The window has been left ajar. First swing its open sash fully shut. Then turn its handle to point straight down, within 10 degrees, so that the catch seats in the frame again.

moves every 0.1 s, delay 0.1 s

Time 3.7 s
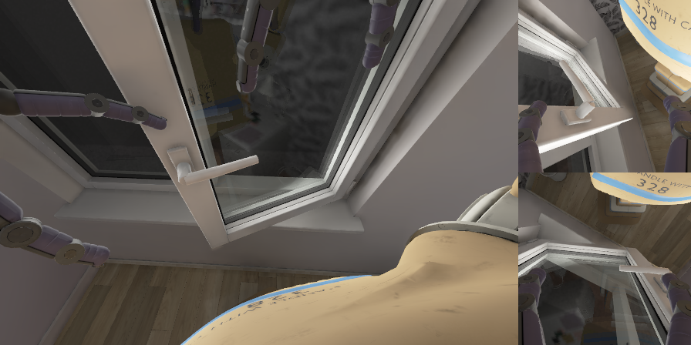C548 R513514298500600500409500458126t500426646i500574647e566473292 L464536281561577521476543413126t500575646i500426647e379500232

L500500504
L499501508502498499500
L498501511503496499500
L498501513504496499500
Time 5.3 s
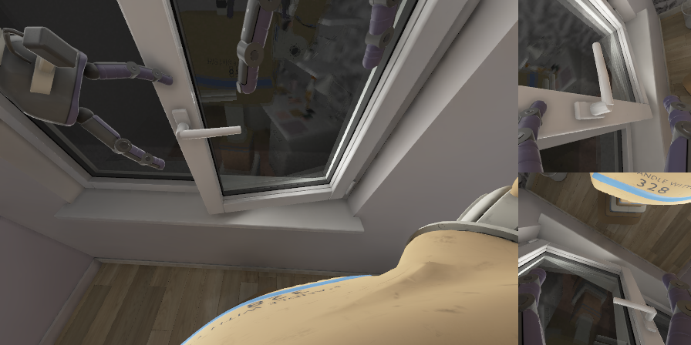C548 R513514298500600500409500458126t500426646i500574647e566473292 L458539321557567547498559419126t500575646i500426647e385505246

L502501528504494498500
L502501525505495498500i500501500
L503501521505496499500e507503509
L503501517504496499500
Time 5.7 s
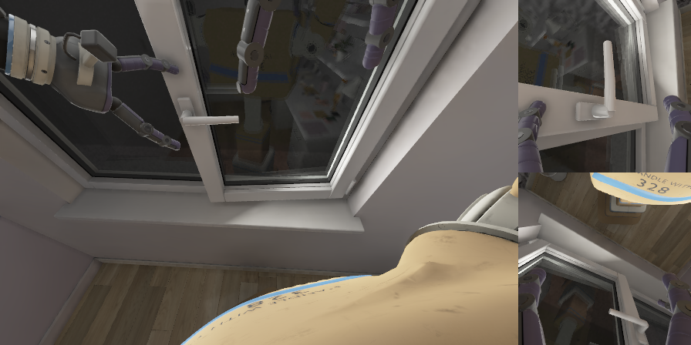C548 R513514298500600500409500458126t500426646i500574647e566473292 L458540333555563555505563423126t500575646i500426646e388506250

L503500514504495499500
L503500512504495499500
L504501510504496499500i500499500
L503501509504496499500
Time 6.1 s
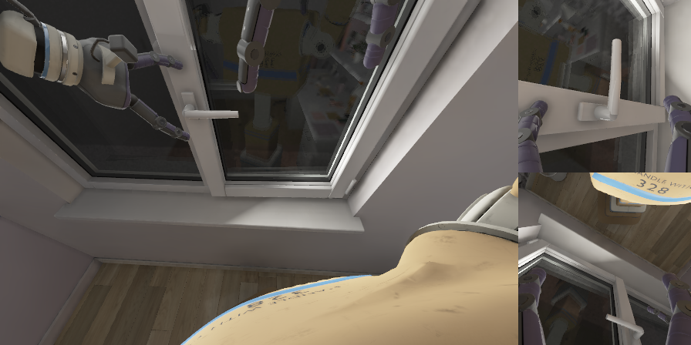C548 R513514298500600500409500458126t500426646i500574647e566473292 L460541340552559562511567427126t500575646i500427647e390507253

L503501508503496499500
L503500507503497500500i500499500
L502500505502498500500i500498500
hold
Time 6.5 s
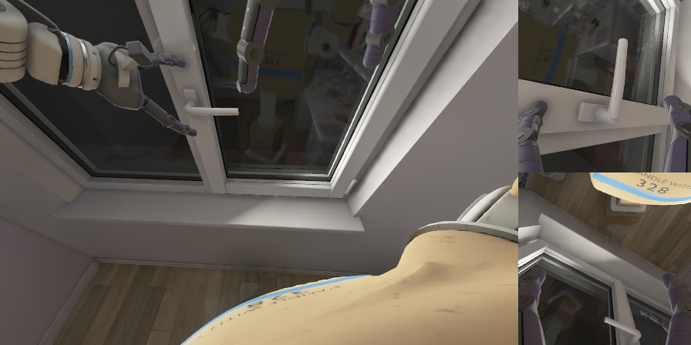C548 R513514298500600500409500458126t500426646i500574647e566473292 L461541344549556567515570430126t500575646i500427647e391509254

Li500498499
hold
Li500497498
L501499500
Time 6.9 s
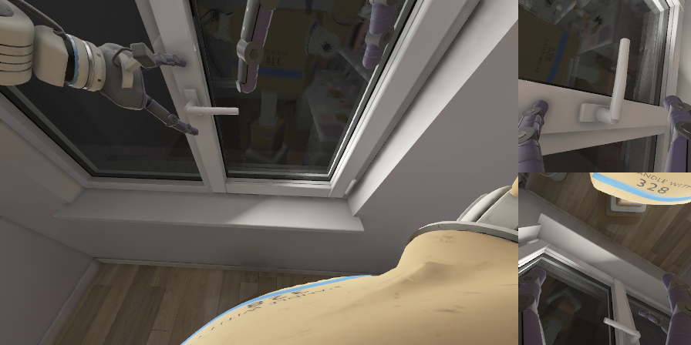C548 R513514298500600500409500458126t500426646i500574647e566473292 L461541344549555568515571431126t500575646i500427647e391509255

L501499502
L501499505
L501500506i500495498
L501501507
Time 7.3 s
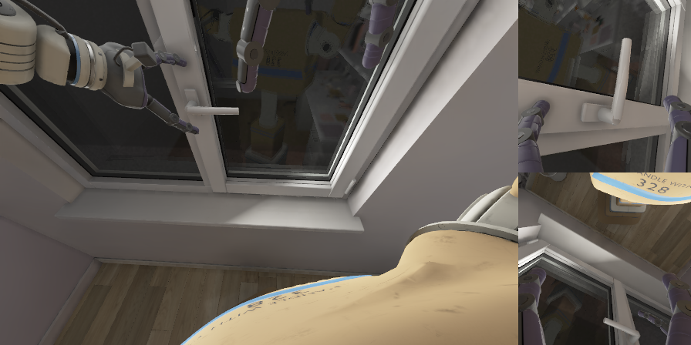C548 R513513299500600500409500458126t500426646i500574647e566473293 L461541346549554568515572432126t500575646i500430647e391509256

Li500493498
L502501506i500491497
Li500490497
Li500489496
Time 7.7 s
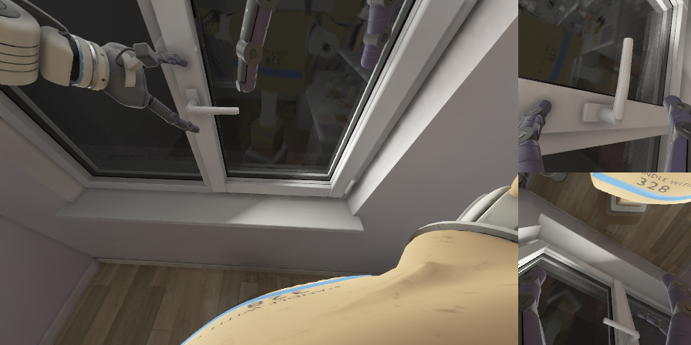C548 R513514299500600500409500458126t500426646i500574647e566473294 L461541346549553569516572433126t500574646i500431648e392509257

L502502505i500488495
L505504501i500487495
L508506495i500486494
L516512489498501500500i500488495
L525517484e503502504
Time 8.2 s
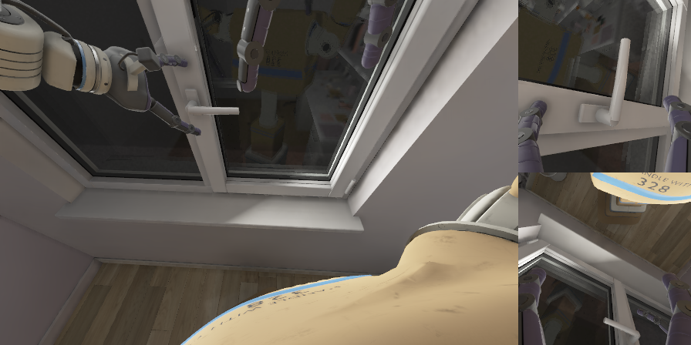C548 R513514299500600500409500458126t500426646i500574647e567473293 L462543344549554569516572432126t500574646i500422645e391510256

L532521483500500500500i500501501
L534521486i500507503
L534520492501500500500i500508503
L532518497502500500500i500506502
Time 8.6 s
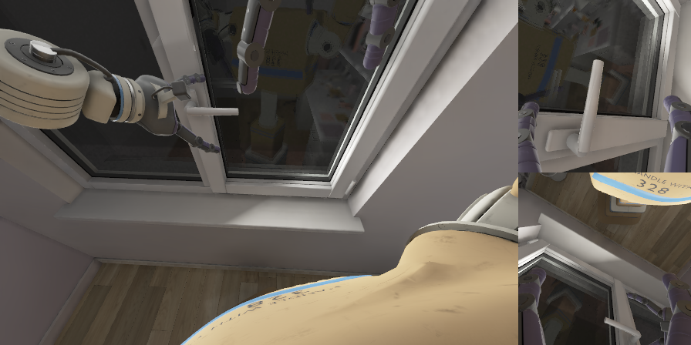C548 R513514298500600500409500458126t500426646i500574647e566473292 L475552338549554569516572432126t500575646i500422645e396513261

L525518499501499500500
L516518499501498500500
L508518499e507508507
L505518500501499501500
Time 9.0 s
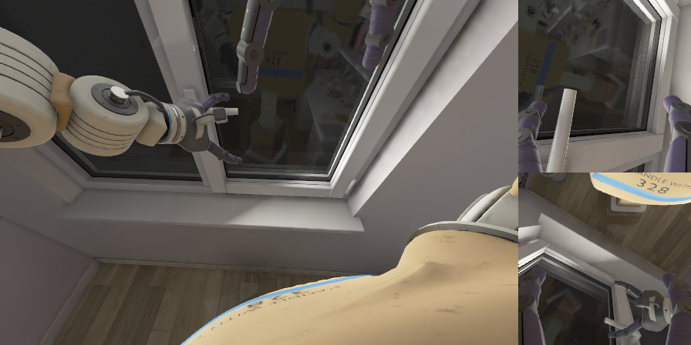C548 R513514298500600500409500458126t500426646i500574647e566473292 L484560338547553571518573434126t500574646i500426646e401516265

L503519502501498502500
L502521503500498502500
L499525503499497503500i500508504
L495530503498497503500i500515508
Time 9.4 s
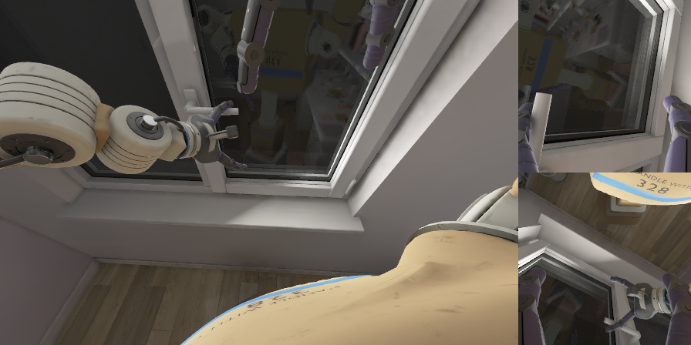C548 R513514298500600500409500458126t500426646i500574647e566473293 L486567340545551573518575436126t500574646i500412639e404520269

L490534503497496503500i500524512
L484538503496495502500i500535519e498517503
L477540503495495501500i500544522e495517502
L472537503495495499500i500549523
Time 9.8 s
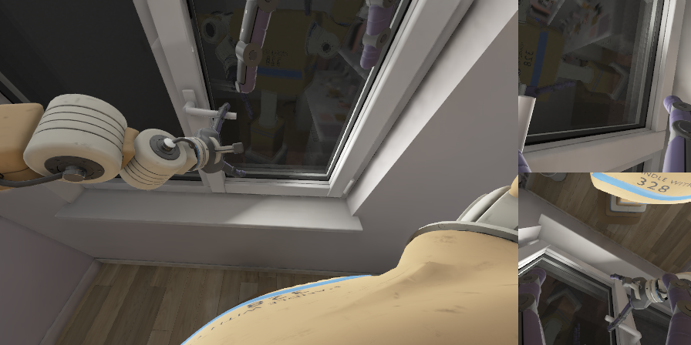C548 R512514299500600500409500458126t500426646i500574647e564473294 L483576341538552577514579440126t500575646i500400631e404524271

L468533503495494498500i500552521
L466530503495493497500i500550517
L464527503495493498500i500547513
L464524503496493498500i500543510
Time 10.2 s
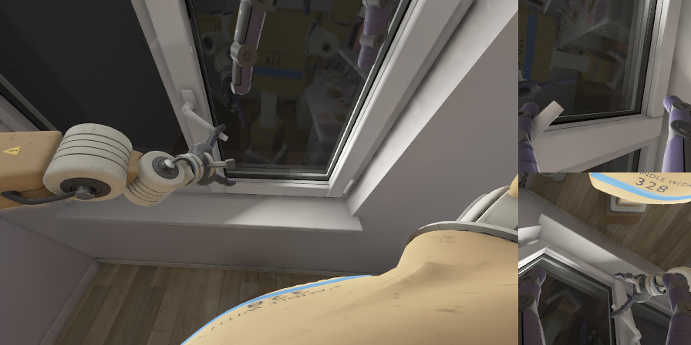C548 R511514298500600500409500458126t500426646i500574647e563473293 L475585342531553579513580441126t500574646i500423645e400528270

L464520503496493497500i500539509e484511493
L464517503496493497500e485509493
L465514503i500531506e486505493
L467511503497494496500i500523504e487507494
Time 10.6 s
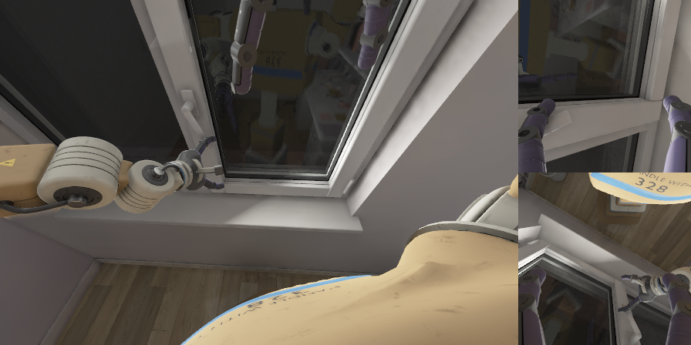C548 R511514298500600500409500458126t500426646i500574647e562473293 L465589343526554580512581442116t500574646i500442652e395529267

L471507505497494496500i500512502e490505495
L476505507497494496500i500499500
L481505507497495497500i500491499
L484504507i500484497
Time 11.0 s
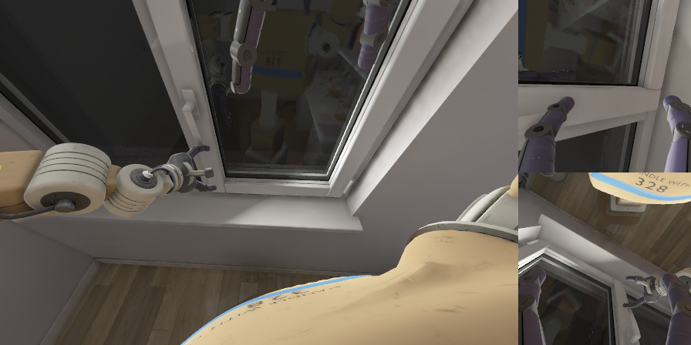C548 R512514298500600500409500458126t500426646i500574647e563473293 L461590342525554581514580442102t500574646i500456654e393530267

Li500479495
Li500475494
Li500471492
L489500508i500468490
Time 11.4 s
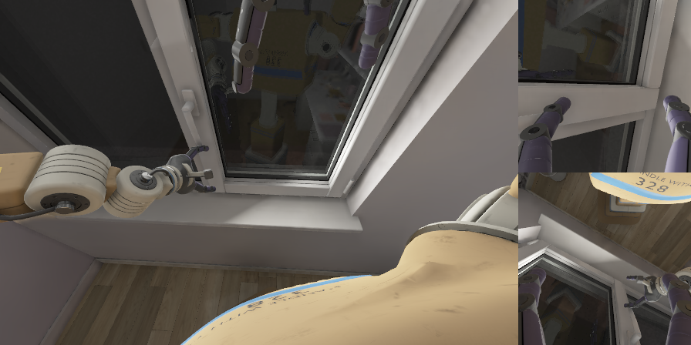C548 R512514299500600500409500458126t500426646i500574647e563473293 L461591342525555580513580441107t500574646i500451653e393530267

L494498506i500464488
L501495500i500462486
L506491490499497497500i500462484
L503490473499500497500i500469484e495491495
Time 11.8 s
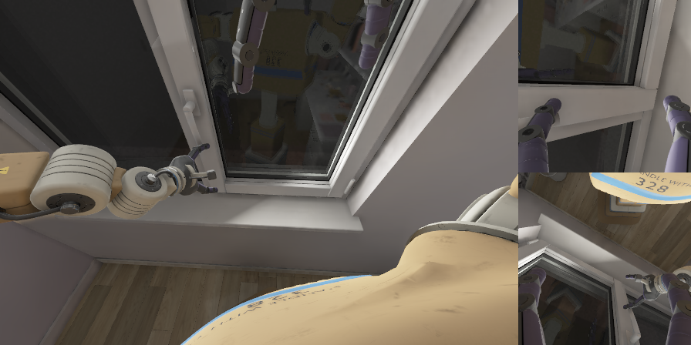C548 R512514299500600500409500458126t500426646i500574647e565473293 L464591340524555580515579441126t500574646i500429648e397530267

L499490458500503496500i500481488e484492489
L496492452500504497500i500492494e478493483
L495494457500504498500i500510506e480495484
L495496469500503499500i500518510e485498488
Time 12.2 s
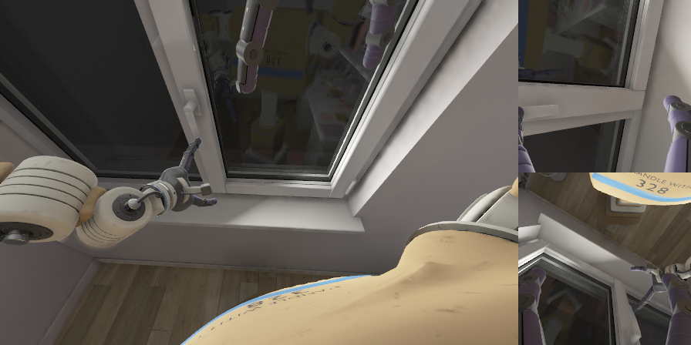C548 R513514298500600500409500458126t500426646i500574647e567473292 L464588324529554579515579440126t500575646i500406635e391526262

L497497480500502499500i500518510
L499498490
hold
hold
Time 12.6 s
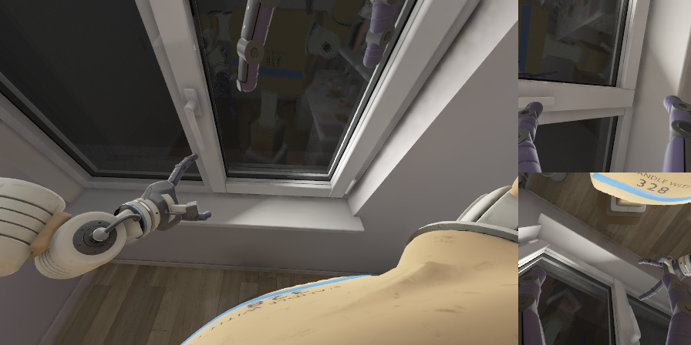C548 R513513298500600500409500458126t500426646i500574647e566473292 L463587318532554578515579440126t500574646i500424646e388526259

hold
hold
hold
L500498498
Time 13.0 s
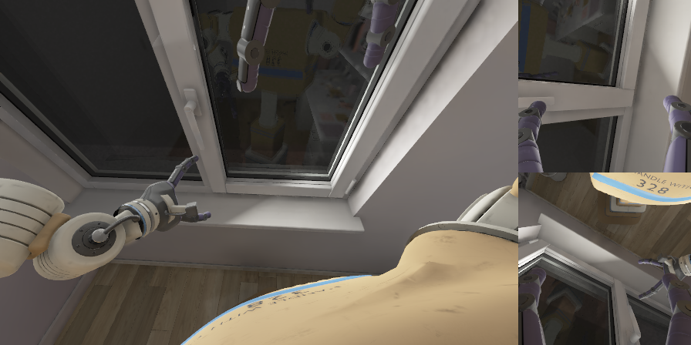C548 R513513298500600500409500458126t500426646i500574647e567473292 L463587317532554578515579440126t500574646i500426646e388526259

hold
hold
hold
hold
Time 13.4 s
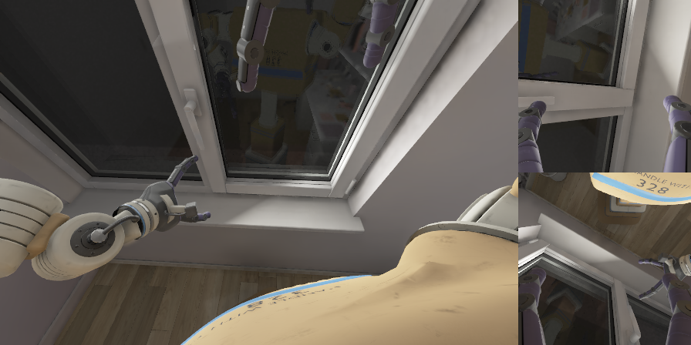C548 R513513298500600500409500458126t500426646i500574647e566473292 L462587317532554578515579440126t500574646i500426646e388526259

hold
hold
hold
hold
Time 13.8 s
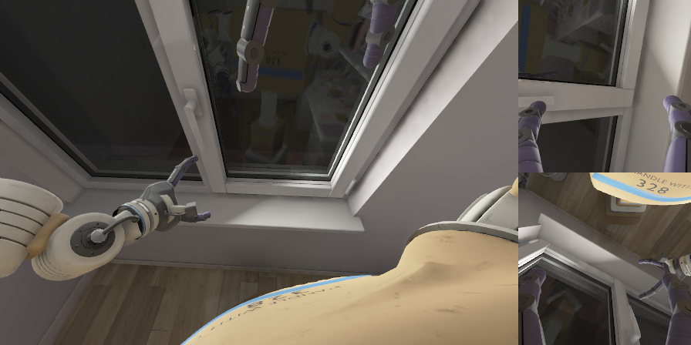C548 R513513298500600500409500458126t500426646i500574647e566473292 L462587317532554578515579440126t500574646i500426646e388526259

done
